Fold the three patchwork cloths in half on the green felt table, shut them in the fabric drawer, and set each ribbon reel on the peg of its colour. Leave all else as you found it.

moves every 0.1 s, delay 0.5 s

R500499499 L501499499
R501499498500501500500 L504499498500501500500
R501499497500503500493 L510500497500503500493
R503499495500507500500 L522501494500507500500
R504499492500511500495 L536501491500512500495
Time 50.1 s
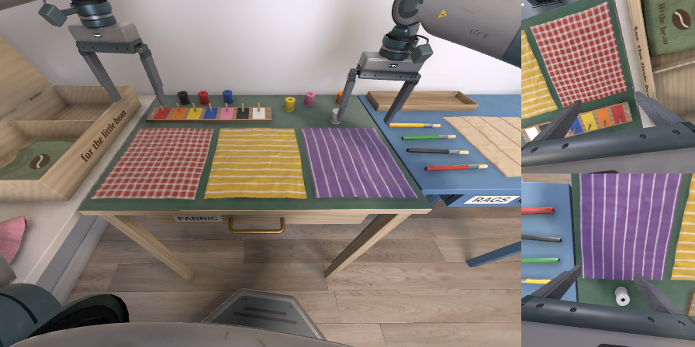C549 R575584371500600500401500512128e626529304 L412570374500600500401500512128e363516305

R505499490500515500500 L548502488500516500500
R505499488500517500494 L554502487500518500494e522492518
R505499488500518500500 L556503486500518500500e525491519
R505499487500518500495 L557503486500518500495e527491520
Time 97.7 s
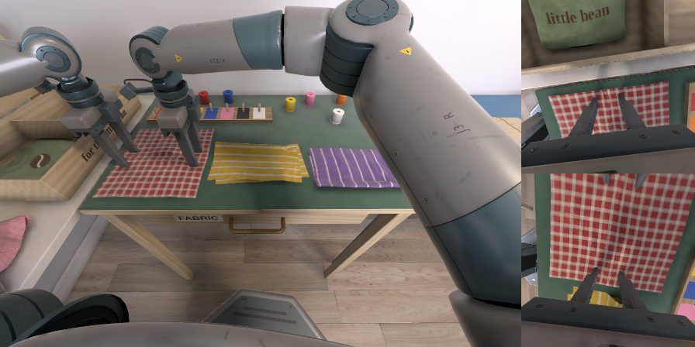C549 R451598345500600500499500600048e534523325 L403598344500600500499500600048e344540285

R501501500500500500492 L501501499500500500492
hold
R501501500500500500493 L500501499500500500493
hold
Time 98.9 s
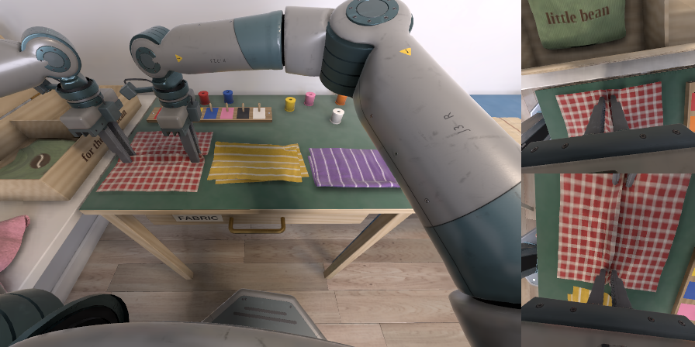C549 R452598345500600500499500600008e534523325 L403598344500600500499500600005e344540285

hold
hold
hold
hold
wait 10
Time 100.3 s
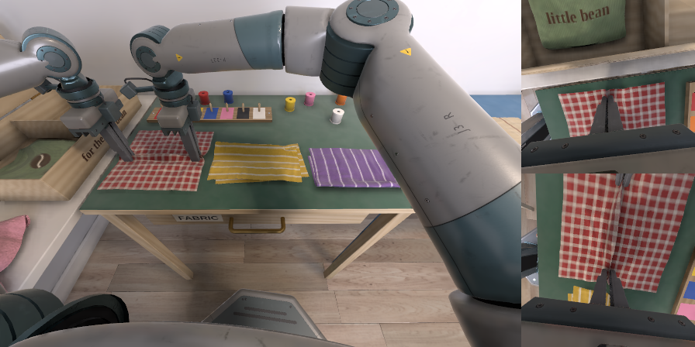C549 R452598345500600499499501600008e534523325 L403598344500600500499500600002e344540285

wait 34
R500499500 L500497500
R500494500 L500492500
R500485499 L500483500
R501476499501500500500 L501475499
R502469498501500500495 L501469498
R502466499 L501466498
R502465498 L500465498
R501466497 L500466497
R501466495 L500466495
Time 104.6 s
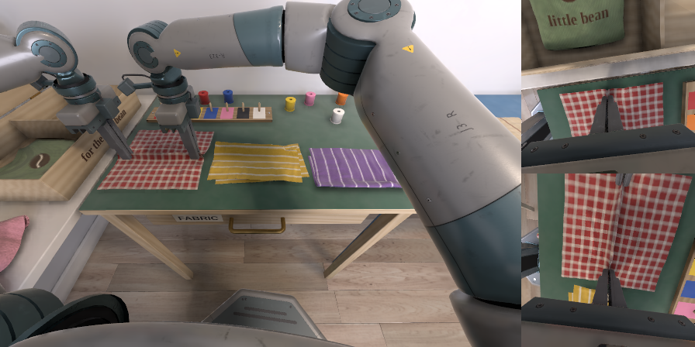C549 R452593344500600500499500600003e534521324 L403593344500600500499500600002e344539285

R502467492 L500467492e502486499
R502468489 L500467489e501486497
R502468486 L500468487e501488497
R502470483 L500470483
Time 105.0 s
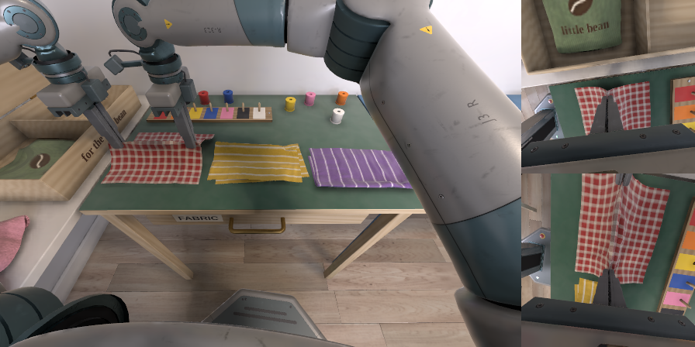C549 R452583344500600500499500600002e534515322 L403583344500600500499500600002e345535286

R502472481 L500472481
R502476477 L500475477
R502479474e501483492 L500479473
R502485469 L501485470
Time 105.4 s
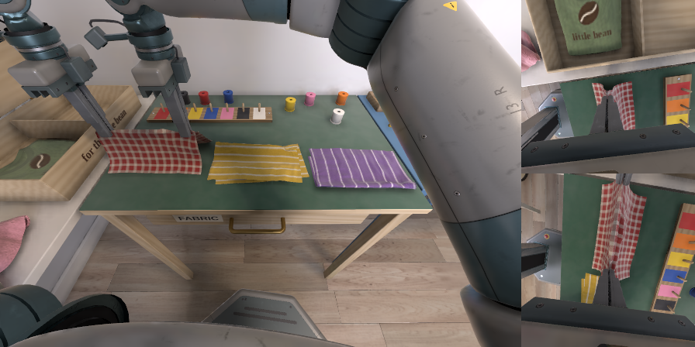C549 R452572342500600500499500600002e534509319 L403572341500600500499500600002e345531285

R502489467 L500489467
R502494466 L500493467
R502496469 L500495468
R502497475 L501497474
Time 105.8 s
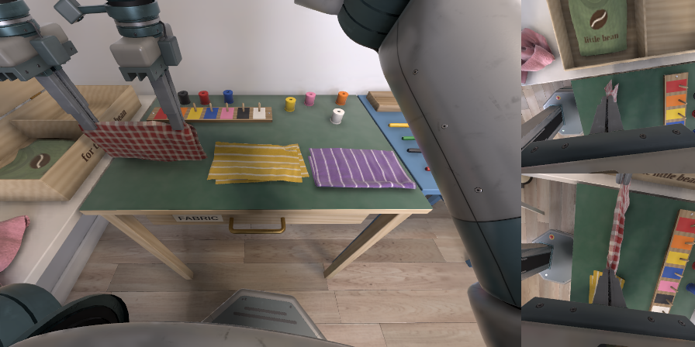C549 R452564335500600500499500600002e535503317 L403564334500600500499500600002e345529283

R502498481 L501499481
L501499489
hold
hold
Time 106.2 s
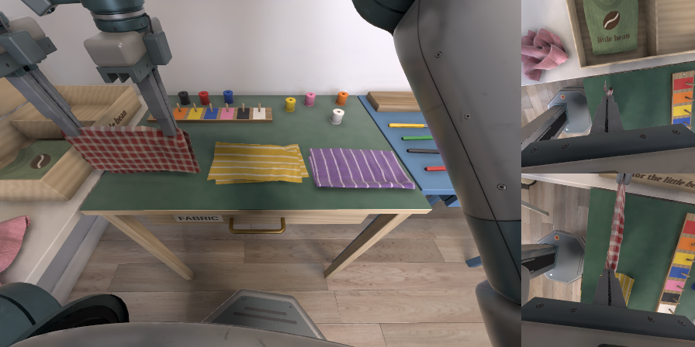C549 R452561324500600501499499600002e537499315 L403561324500600500499500600002e342531278

hold
hold
hold
hold
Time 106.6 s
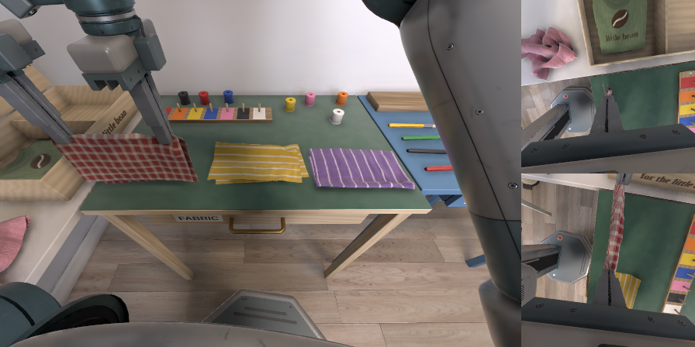C549 R452561320500600500499500600002e537497314 L403561319500600500499500600002e341531276

hold
hold
hold
hold
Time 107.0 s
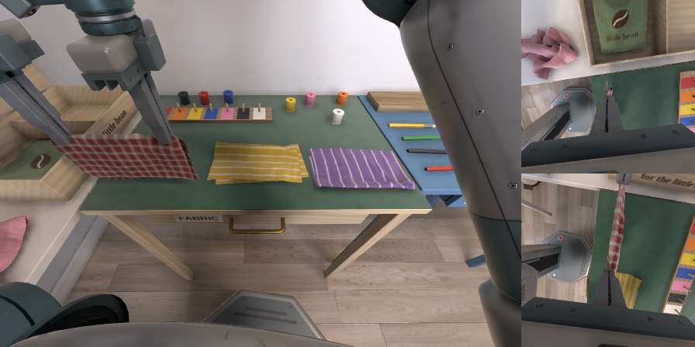C549 R452561320500600500499500600002e537498314 L403561319500600500499500600002e341531276

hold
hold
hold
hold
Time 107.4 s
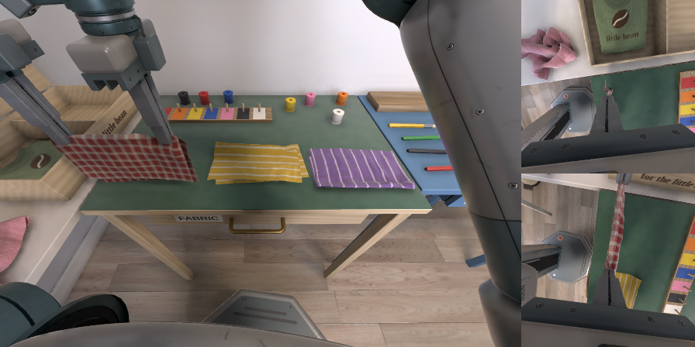C549 R452561320500600500499500600002e537498314 L403561319500600500499500600002e341531276

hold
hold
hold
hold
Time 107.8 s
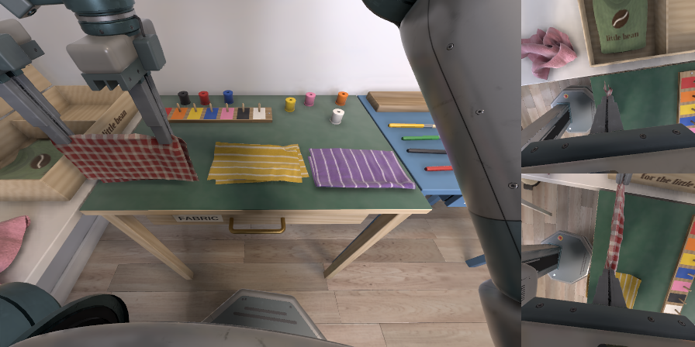C549 R452561320500600500499500600002e537498314 L403561319500600500499500600002e341531276

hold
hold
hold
R501502501 L500502501
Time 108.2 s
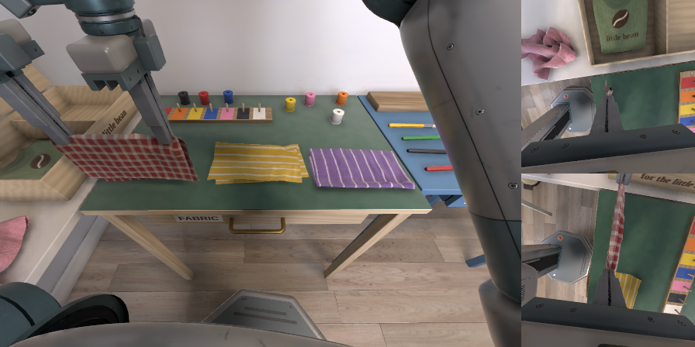C549 R452561320500600500499500600002e537498314 L403561319500600500499500600002e341531276

R501504503499500500500 L500504503
R501509507498500500500 L500509507498500500500
R501513511497500500500 L500512511
R501517514497500500500 L501516514497500500500
R502518515497500499500 L501517516497500501500
R502518516497500499500 L501518516496500501500
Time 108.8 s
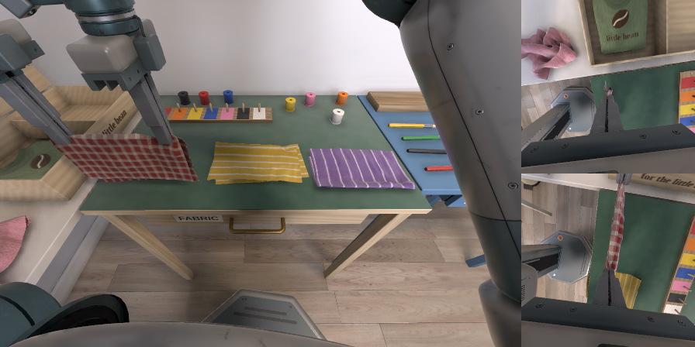C549 R452561320500600500499500600002e537498315 L403561320500600500499500600002e341532277

R501519516496500500500 L500518516496500501500
R501518516496500500500 L500518515497500500500
R501519516497500500500 L500518515497500500500
R501518516497500500500 L500518515497500500500
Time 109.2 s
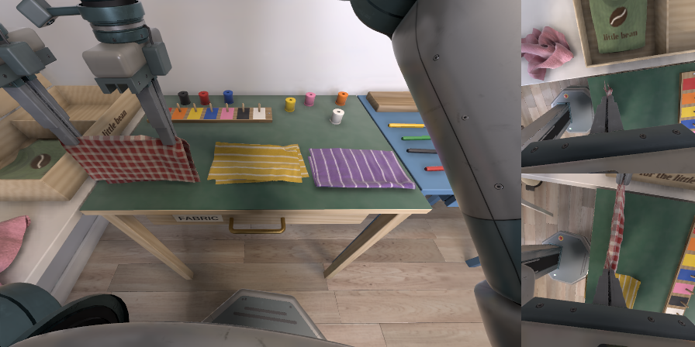C549 R452565324500600497499503600002e537503317 L403565323501600497499503600002e342532279

R501519515497500500500 L500518516497500500500e505500510
R501518515497500500500 L501519516497500500500
R501519515497500500500 L501518516497500500500
R501518515497500500500 L500518516497500501500
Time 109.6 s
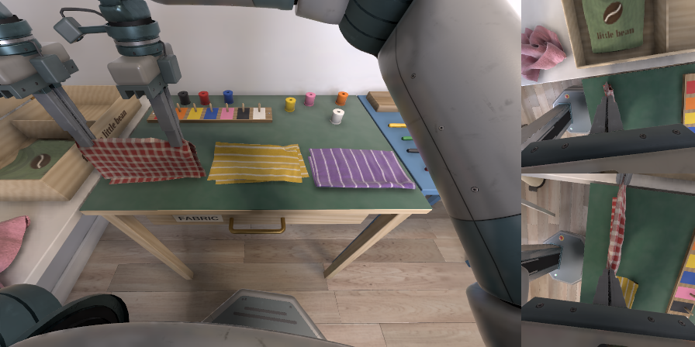C549 R452571329500600492499508600002e536509320 L403571329500600492499508600002e343533282

R501519516496500500500 L500518516497500501500
R501518516496500500500 L500518515497500501500
R502518515497500500500 L500518515497500500500
R501517515497500500500 L500517515497500500500
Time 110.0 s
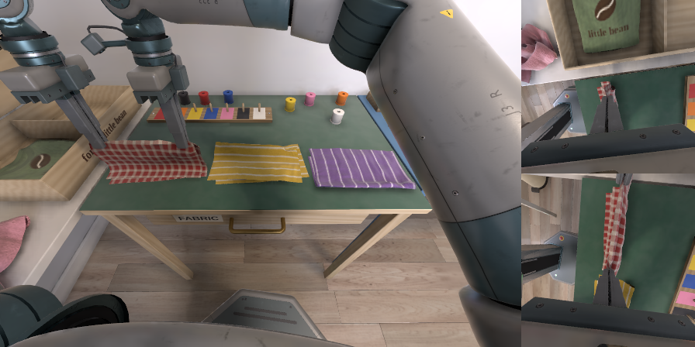C549 R452578335500599488499512599002e534514322 L403579335501599487499513599002e345533285

R501517515497500499500 L501517516497500500500
R501517517497500499500 L501516516497500500500
R502517517497500500500 L500516516497500500500
R501516516497500500500 L500515516497500500500
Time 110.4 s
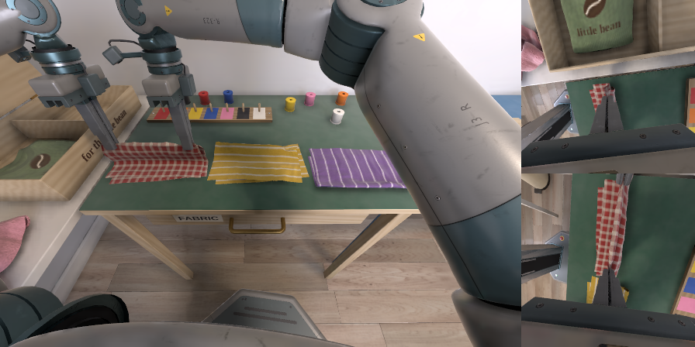C549 R452584340500599483499517599002e532521323 L403584340500599484499516599002e347534290

R501514514497500500500 L500515515497500501500
R501511511 L500511512
R502508508499500500500 L500508508498500501500
L501503504
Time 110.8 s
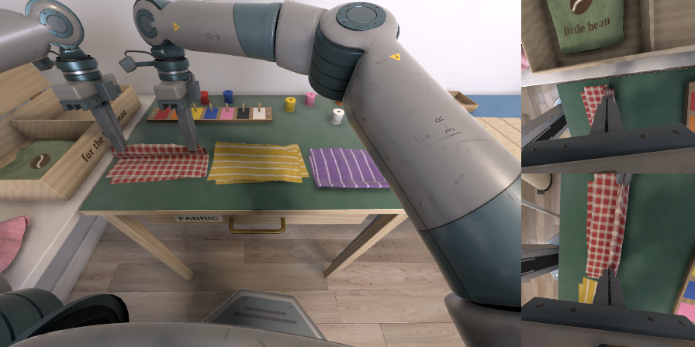C549 R452590346501598480499520598002e529527324 L403590345501598480499520598002e350536295

R502502501 L501501501500500500500
hold
L500499499
hold
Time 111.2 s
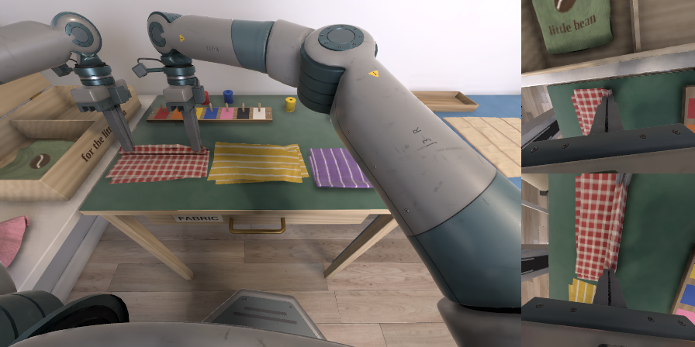C549 R452595351500597476499524597002e526531324 L403596351500597476499524597002e352536299

hold
R501501498500500499514 L500498499500500500514
R501500498500500499526 L500498499500500500526
R501499498 L501497499
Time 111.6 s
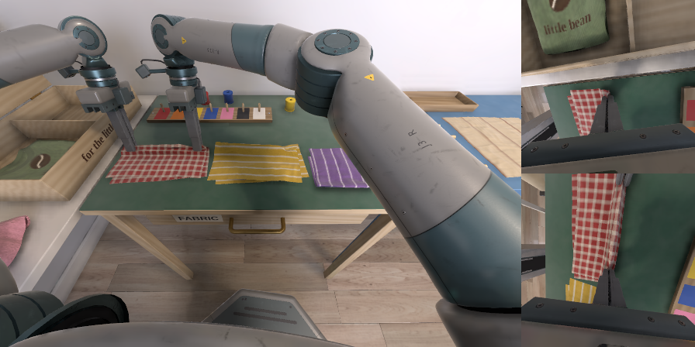C549 R452596352500597476499524597002e525532324 L403596352500597476499524597002e353537299

R501496498 L501496499
R501493499 L502493499e503495503
R501490500500500500506 L501490500500500500506e503492502
R501483501 L502483502e504491503
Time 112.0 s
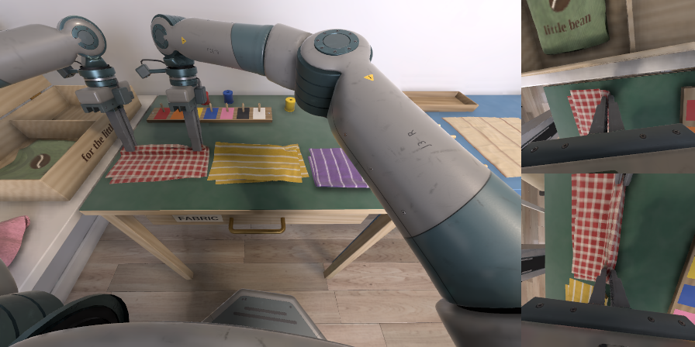C549 R452596352500597476499524597028e525532324 L403596351501597476499524597028e353537299

R503477501501500500507 L503477502501500500507
R507474501505500500500 L507474501505500500500
R512476500511500500506 L512476499511500501507
R517480497515500501500 L516479496515500501500
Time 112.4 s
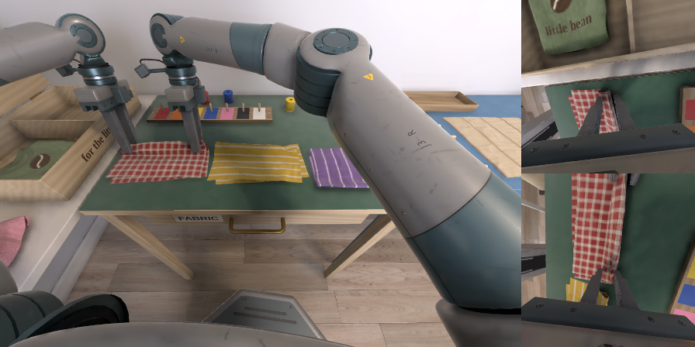C549 R452594352501597476500524597034e525531324 L403594351501597476499524597034e353535299

R519483494517500501503 L518482495517500500500
R517487494514500501500e530473499 L516487495514500500500
R512491495510500500500 L512491497510500500500
R506494497505500500500 L507495498506500500500
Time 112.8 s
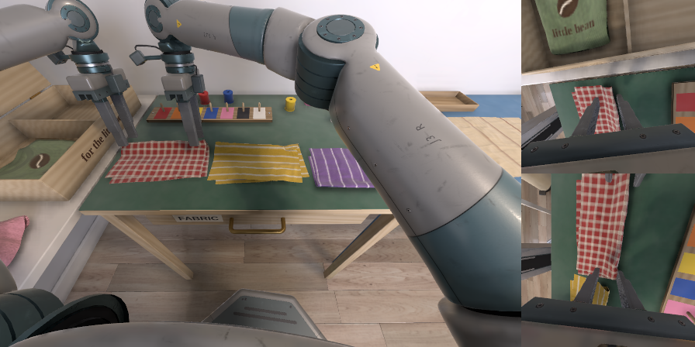C549 R454587353501598481500519598047e527525323 L405587352500598481499519598048e353532298

L503497499503500500503
hold
R501499499
hold
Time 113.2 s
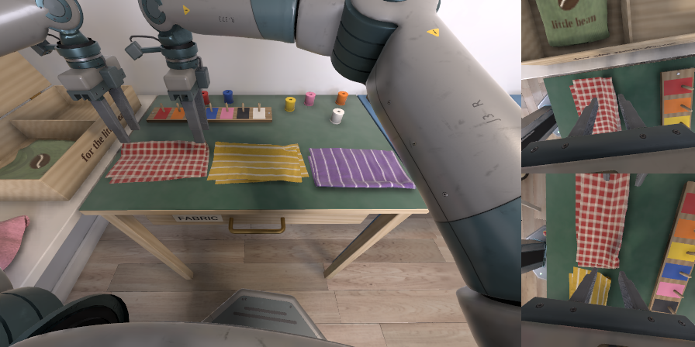C549 R459582352500600499499501600050e539515323 L410582351500600499499501600048e350531295

L501499499
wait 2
R507499499 L505499499
R515499499 L511499499501501500497
R531499500 L523499498502501500500
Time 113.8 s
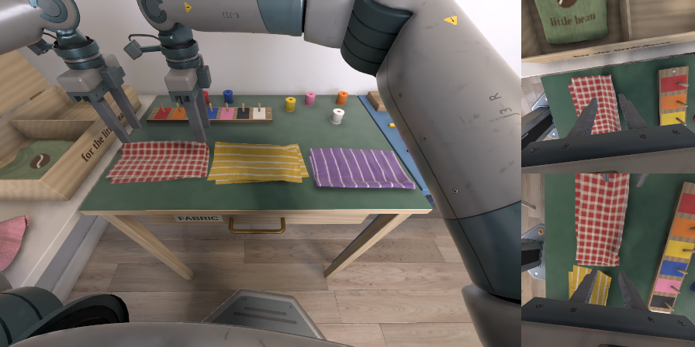C549 R459582351500600500499500600050e540514323 L411582351500600500499500600051e350531294

R544499500500501500500 L533498498503501500500
R555498500 L540498497504501500500e514490517
R559498500500502500500 L544498497504502499500e517488519
R560498500 L544499497504502499500
R560499499500502500500 L544499498505502499496
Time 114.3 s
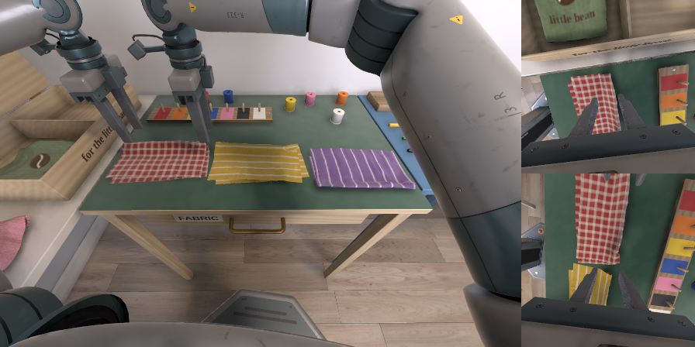C549 R464582352500600500499500600050e544514323 L414582351500600501500499600048e351531295

R560499499 L544499498505501499500
R561499499500502500500 L545499498505501499500
R560498500 L545498497504501499500
R560498500499502499500e550501487 L545499497504502500497e528487524
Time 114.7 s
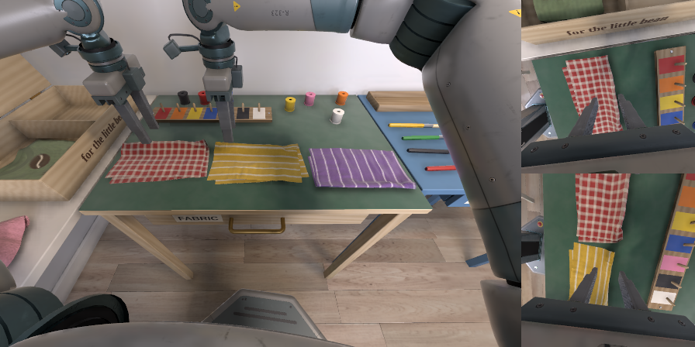C549 R482582352500600500501500600050e563512324 L427582350500600506501494600048e356527301

R560498500e548501485 L545499497504502500500
R561498500499502499500 L545499497505502500500
R561498499 L544499497505501499500
R562499500 L544498497505502499500
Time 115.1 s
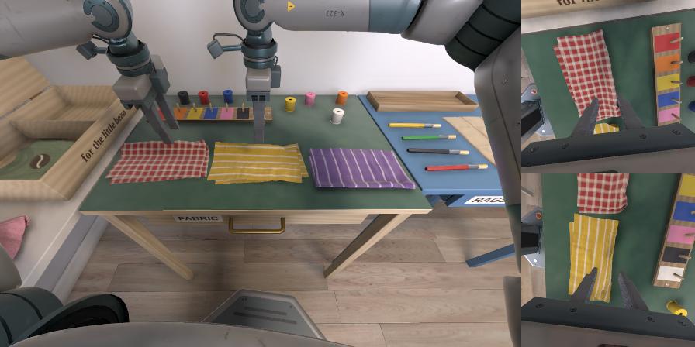C549 R504582352499600501503499600050e582513321 L444582350501599512503488599041e364524309

R561499500500501500500 L544499498504502499500
R560499500500502500500 L545499498504502499496e537488521
R560498500 L546499498504501499500
R560498499500502499500e540506475 L545498497505501500500
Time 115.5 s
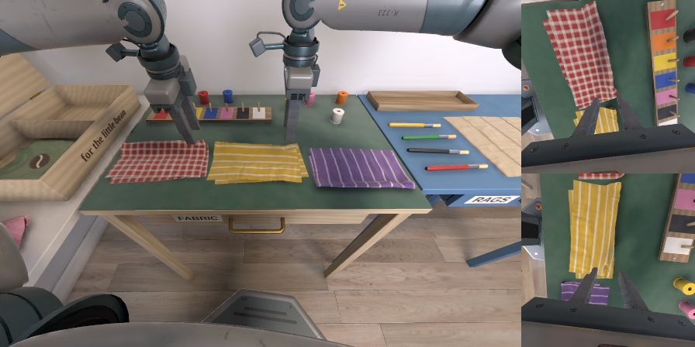C549 R522581353500600500505500600050e599513315 L457582350501599517505483599041e374519317

R560499499e538506474 L545498497505502499500
R560499500e536507473 L544498497505502499497
R560499500500501500500e534509473 L544499498505502499500
R560498500500502500500 L544499497505501500500
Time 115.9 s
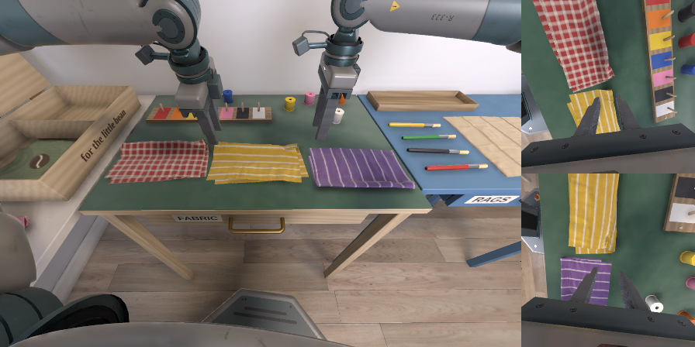C549 R545581353500600500507500600050e615516308 L473582349502598522506478597037e386515324

R560498500 L544499498505501500500
R559498500500502499500 L544498497504502499500
R559499500 L543499497504502499500
R559499500500502499500 L543499497504502499496
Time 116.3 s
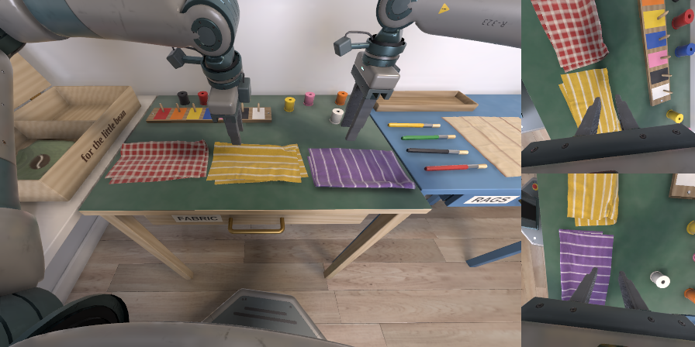C549 R563581353500600500508500600050e628518298 L486581349503596527508473596034e400511330

R558499500e520507477 L542499498505501499500
R554498499 L540499498505501499500
R542498500 L531499498504501499500
R529498500500501499500 L521499498e523497501
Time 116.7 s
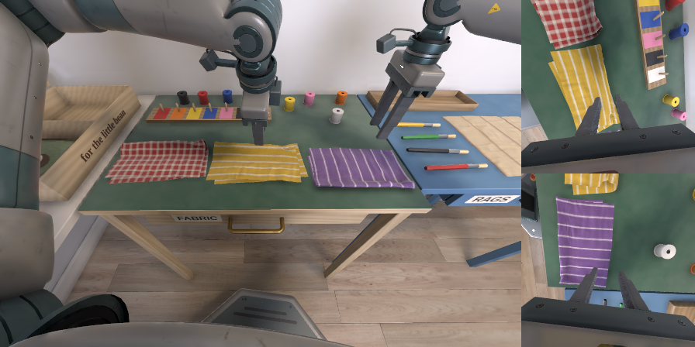C549 R585581354500600500510500599050e638522289 L503581348503595532510468594032e415509334

R515499500 L510499499
hold
L500499499
hold
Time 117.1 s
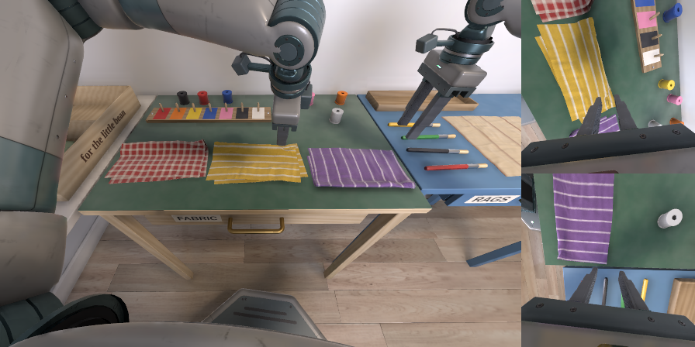C549 R602581354499600500511500599050e644524281 L516581348504593537511463592030e428507336

hold
hold
hold
R497498499 L498499499
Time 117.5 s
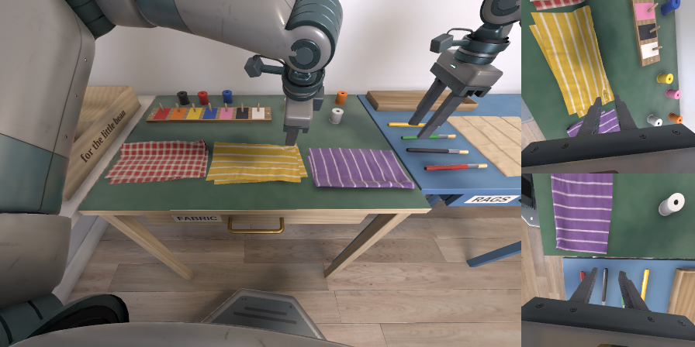C549 R605581354500600499512501599050e645525280 L518581348504593537511463592030e431507335

hold
L498499500
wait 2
L499499499 B497500501
B487499505
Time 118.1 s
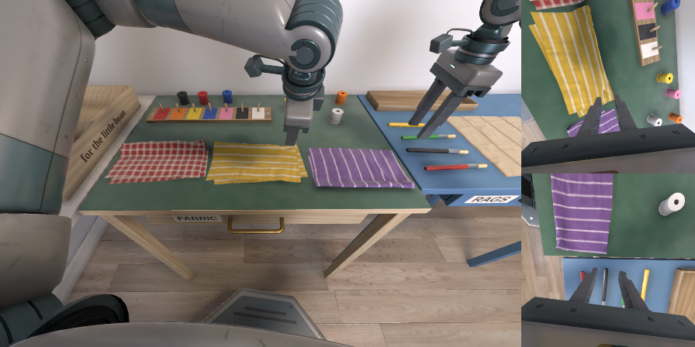C549 R605581354500600499512500599050e645525280 L517581348505593537511463592030e431507335

B473498510
R499496496501500500500 B458497514
B447496517
B439495520
B436495522
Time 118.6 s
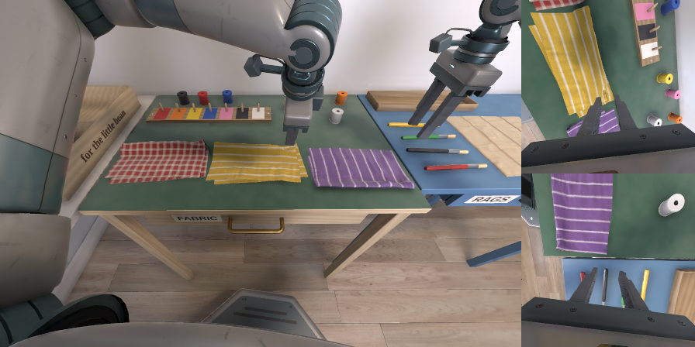C550 R605581354500600499512501599050e645525279 L517581348504593537511463592030e431506334

B437495522
B442495520
B450496518
B461497514
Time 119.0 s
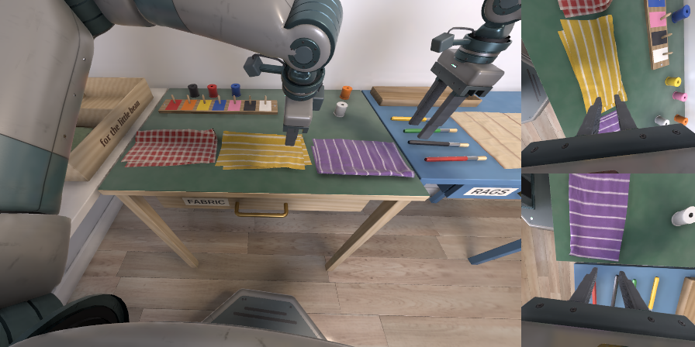C549 R605580353500600500512500599050e645525277 L517581347505593537511463592030e430506331

B475498509
B489499504
hold
hold
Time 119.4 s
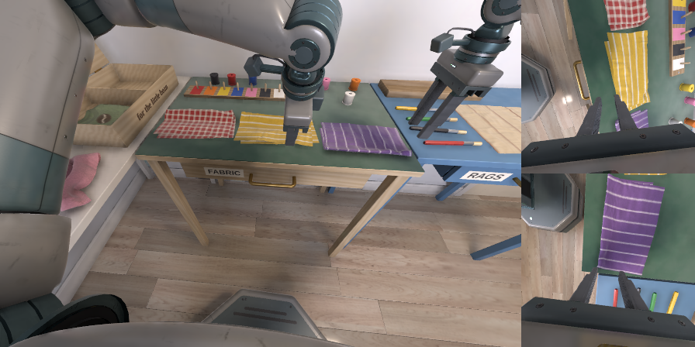C549 R605580354500600500512500599050e645525279 L518581348505593537511463592030e431507333

hold
hold
hold
R499499499
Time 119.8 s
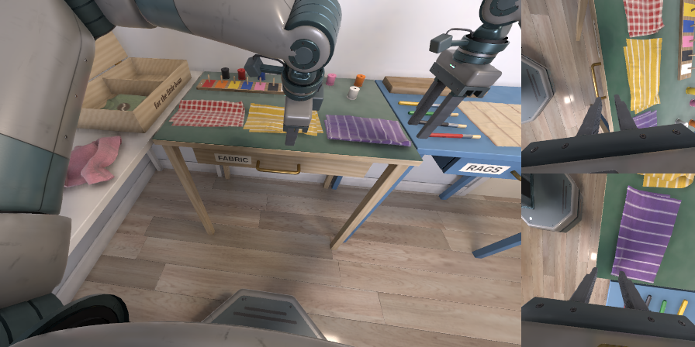C549 R605580355500600500512500599050e645525281 L518581348505593537511463592030e431507337

hold
hold
hold
hold
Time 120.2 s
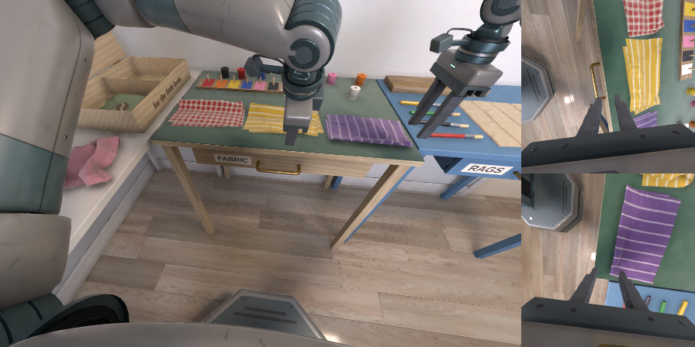C549 R605580354500600500512500599050e645525280 L517581348505593537511463592030e431507335

L499503498502500500500
L498508496504500499500
L498517493507500499500
L497525490510500498500
